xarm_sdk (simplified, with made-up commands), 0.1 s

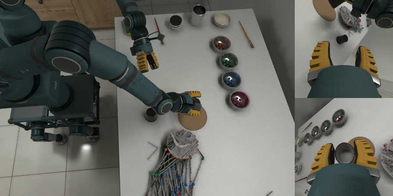R 750 -253 135, 79 13 -60, -10 -94 -34, 48. L 578 -91 160, 22 -84 -49, -56 -52 64, 61. Camera 527 -518 896, 4 37 -93, 100 -9 1
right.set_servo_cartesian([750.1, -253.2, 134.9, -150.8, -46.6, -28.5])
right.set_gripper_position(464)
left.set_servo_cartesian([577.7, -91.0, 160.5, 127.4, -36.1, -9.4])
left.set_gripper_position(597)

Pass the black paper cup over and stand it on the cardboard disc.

right.set_servo_cartesian([760.0, -256.5, 124.9, -161.6, -52.0, -16.8])
right.set_gripper_position(433)
left.set_servo_cartesian([569.6, -93.7, 154.5, 133.8, -42.7, -17.4])
left.set_gripper_position(585)
